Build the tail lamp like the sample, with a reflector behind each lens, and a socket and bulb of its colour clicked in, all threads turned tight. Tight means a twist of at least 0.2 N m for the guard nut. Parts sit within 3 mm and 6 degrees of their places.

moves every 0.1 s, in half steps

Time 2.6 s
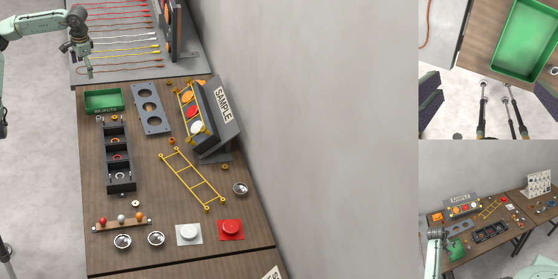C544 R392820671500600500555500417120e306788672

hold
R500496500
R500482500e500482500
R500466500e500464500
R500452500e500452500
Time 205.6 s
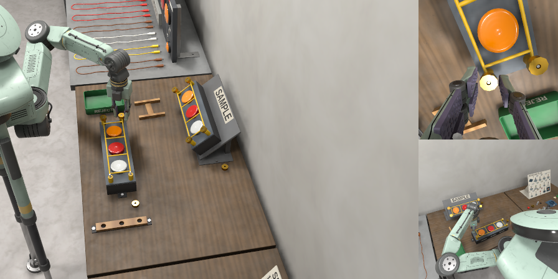C544 R436829617500600500400500502031e358776662

R500500500500376502500e500494498
R500500500500378500500e498494498
R500502498500376500500e498496498
R500500498500376500500e500504502
R500500500500376502500e498500502
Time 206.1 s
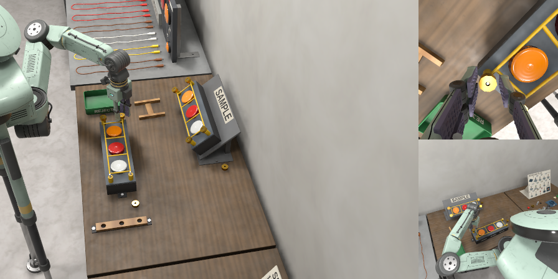C544 R436829617500600500455500411031e358775661

R500500500500376500500e500496498
R500500500500376500500e498504502
R500500500500374500500e502506502
R500500502500376502500e500496498
R500500500500376502500e500498500
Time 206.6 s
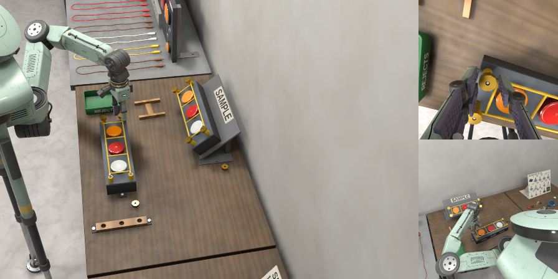C544 R436829617500600500561500421031e358775661

R500500500500378500500e500504502
R500500500500378500500e498500500
R500500500500376500500e498498498
R500500500500376500500e498494496
R500500500500382500500e498492496
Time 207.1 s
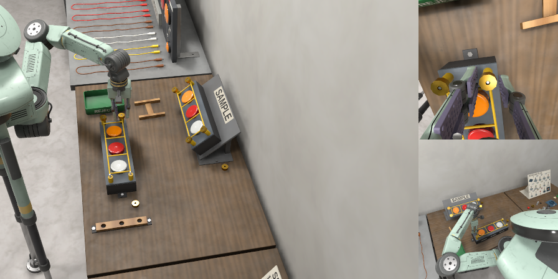C544 R436829617500600500598500520031e357775661

R500500500500424500500
R500500500500478500485
R500500500500546500500
R500500500500596500500
R500500500500620500500
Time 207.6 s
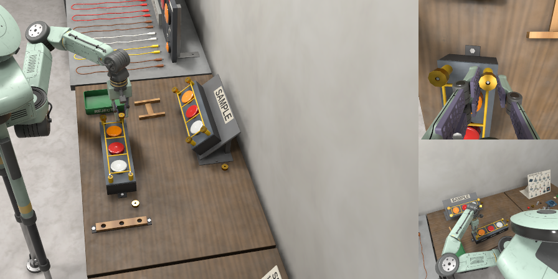C544 R436829617500600500598500520025e359779663

R500500500500624500500e521552517
R500500500500626500500e512526507
R502500500500626500500e502498500
R502500500500628500500e502504502
R502500500500624498500e502504500
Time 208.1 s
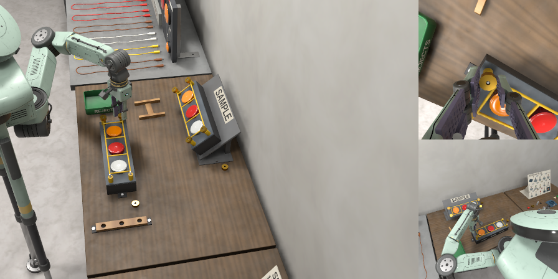C544 R436829617500600500560500420024e362786665

R500500500498624498500e496496498
R500500500498624498500e496494498
R502500500500624498500e500500500
R502500500500624500500e502500500
R502500500500626500500e504502500
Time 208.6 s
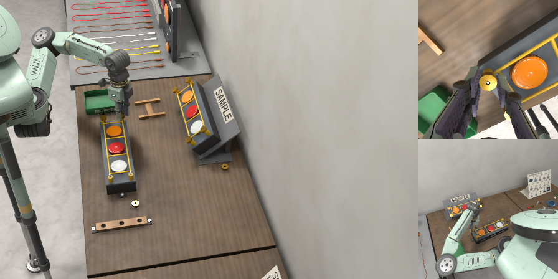C544 R436829617500600500454500411024e362785665

R502500500498624500500e498498500
R502500500498622500500e498502502
R502500500498624498500e500508502
R502500500498626498500e498502500
R502500498500624500500e502502502
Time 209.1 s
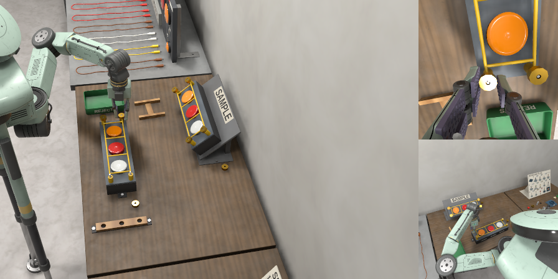C544 R436829618500600500400500502024e361786665

R500500498500626498500e500502500
R500500500498626498500e496498498
R500500500498626500500e496494498
R500500500500618500500e500498500
R500500498500578500500
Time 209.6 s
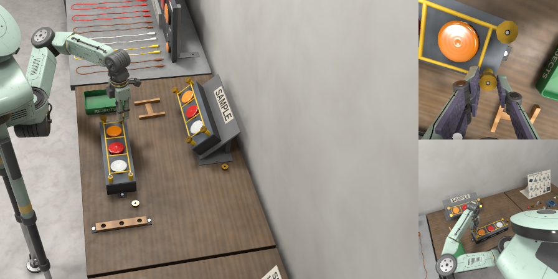C544 R436829618500600500456500590024e361785665

R502500500500534498500
Re498498498
hold
hold
R502500498500550500490e502500500
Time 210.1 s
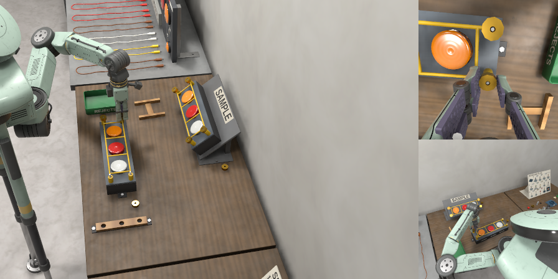C544 R436829618500600500470500595024e361785665

R502500498500592500500e506510504
R500498498500572500500
R500500500498532500500
hold
hold
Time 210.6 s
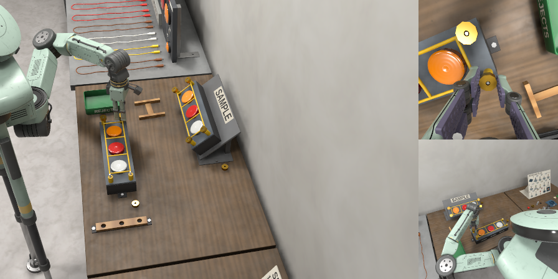C544 R436829618500600500514500599023e362788666

hold
hold
R502500500500500500514
hold
R500500500
hold
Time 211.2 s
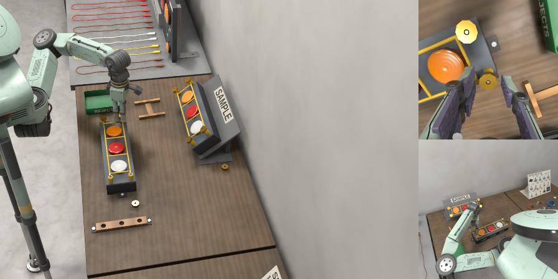C544 R436829617500600500514500599038e363788666

hold
hold
R502486494
R503462486e510470492
R508450462500484500500e523448485
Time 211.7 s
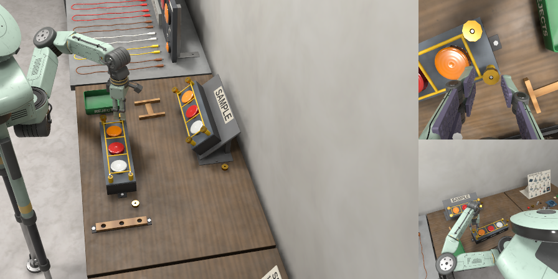C544 R437824615500600500513500599038e363785665

R517460425500454500500e543426474
R524478403500426500507e554410462
R526490399500410500500e550404452
R524494401500402500500e564434457
R524496399500396500500e591478470
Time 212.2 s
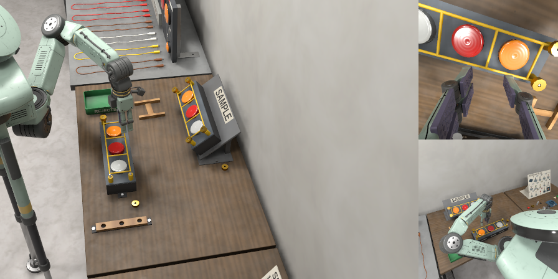C544 R443819591500600501444499583045e377764655

R524498401498398500500e607512479
R524500401498398500500e615522473
R524500403500398500500e617526465
R524498399500396500500e610516451
R524498397500396500500e605514439
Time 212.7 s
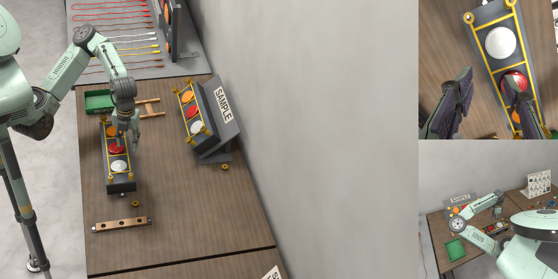C544 R449819564499600501400499505045e407768646

R524498397500394498500e607528433
R525500393500390498500e605530423
R527504393500388500500e594522414
R525512391500390500500e578512410
R522532401500422498500e564518417
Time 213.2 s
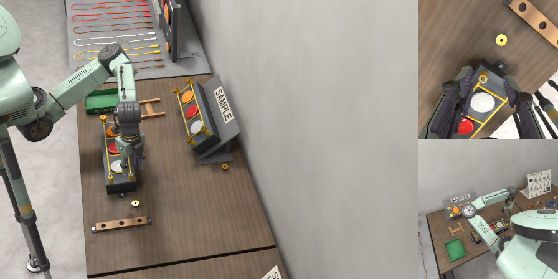C544 R456821536499600501439500421045e432773625

R520556413500460498500e561542429
R515578441
R509592468
R504586490498500498500
R500570498
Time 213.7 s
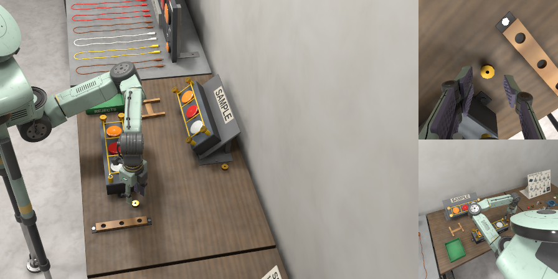C544 R459841525500600501447500415045e443784614

R500540502
R500516502
hold
hold
R500514500e498498504
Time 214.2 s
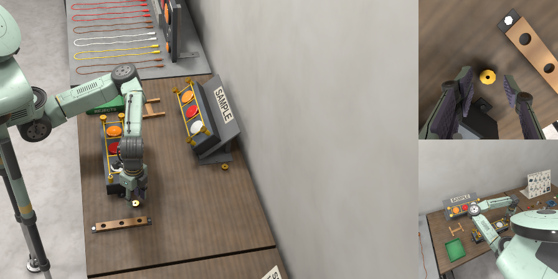C544 R459844525500600500447500415045e444787614

R500528502
R500528502
R500518500
hold
hold
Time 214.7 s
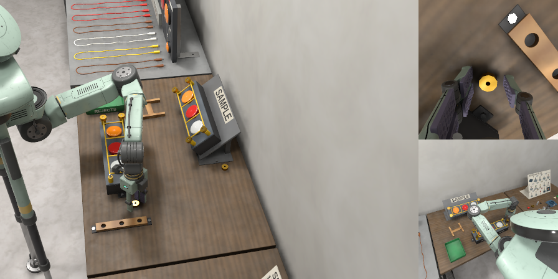C544 R459849525500600500447500415045e444788615

hold
R500500500500500500471
hold
hold
hold
hold
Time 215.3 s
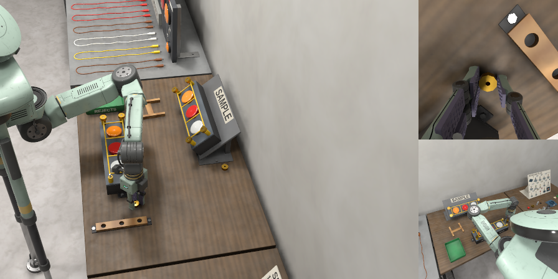C544 R459849525500600500447500415024e444788615

hold
hold
hold
R500484500
R500458500
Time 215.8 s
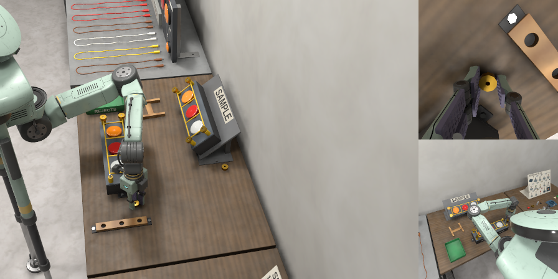C544 R459848525500600500447500415024e444788615

R494430504500492500500
R484412511500482500500e480450509
R479414515500466500500e474444511
R475430517500446500500e473450513
R473448517500434502500e483480517
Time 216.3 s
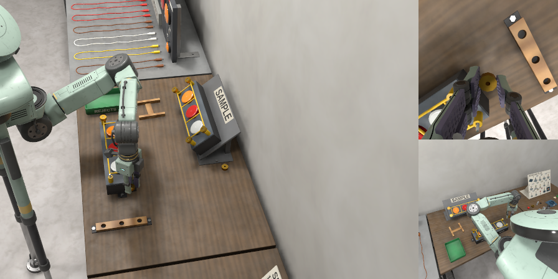C544 R455829528501600500469500405024e439776617

R473458519500430502500e485486517
R473468519500430502500e481480517
R473472519502430500500e485486515
R473474517502428500500e485486515
R473476517500428502500e487492517
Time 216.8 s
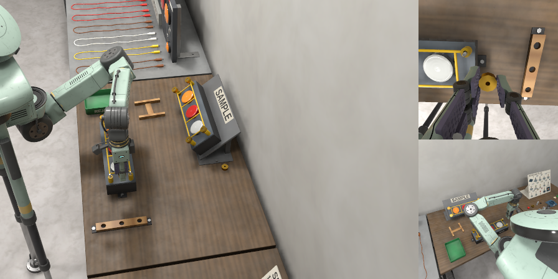C544 R447820533501600500532500405024e434772621

R473478519500428502500e485492517
R473480519500428500500e481488517
R473482519502430500500e485492515
R473482517500430500500e481488517
R473490517500442502500
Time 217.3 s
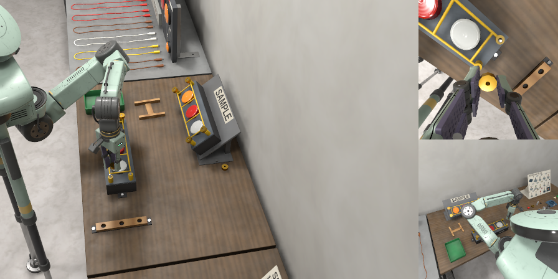C544 R440814538501600500583499444024e430770626

R475504517500468502500
R481512513500488500500
hold
R498502500
hold
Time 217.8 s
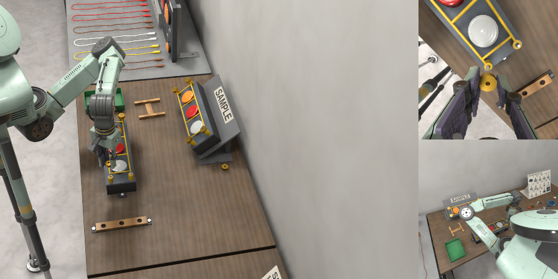C544 R436816540500600500590499457024e426768629

R500500500
R500512500
R500534498
R500546498
R500542500
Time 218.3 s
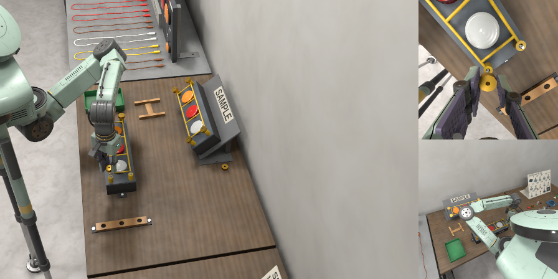C544 R436822540500600500590500456024e428770629

R500532500500500502500
R500524500
R500522500500500500500
R500520500
R500514500
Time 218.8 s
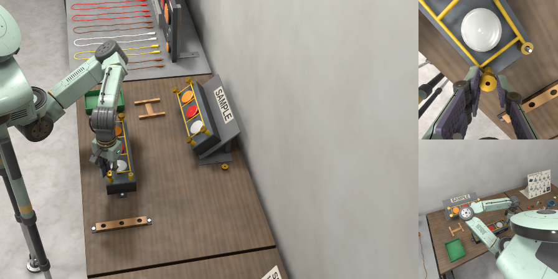C544 R436829540500600500590500456024e429773630

R500506500
hold
hold
R500502500500550500500
R500500500500600500500
R500500500500622500500
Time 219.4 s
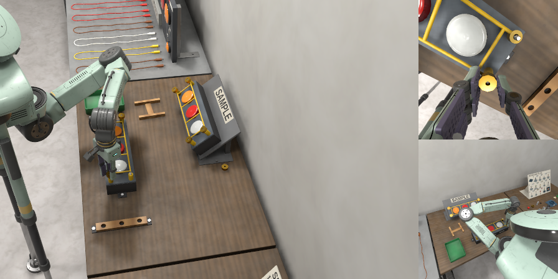C544 R436829540500600500562500421024e432779630

R500500500498626500500e524550493
R500500500498624500500e510524498
R500500500500622500500e500500500
R500500500500624500500e502504500
R500500500498624500500e500506504
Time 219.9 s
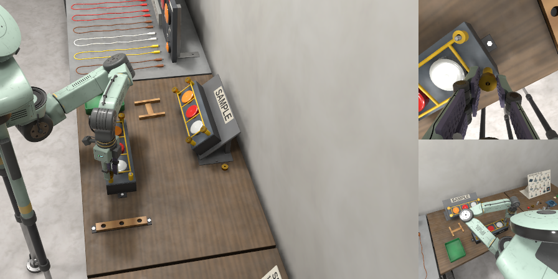C544 R436829540500600500456500410024e435785629

R500500500498624500500e498498502
R500500500498624500500e498500502
R500500500498624500500e498500500
R500500500500626500500e500502500
R500498500500624500500e504506498
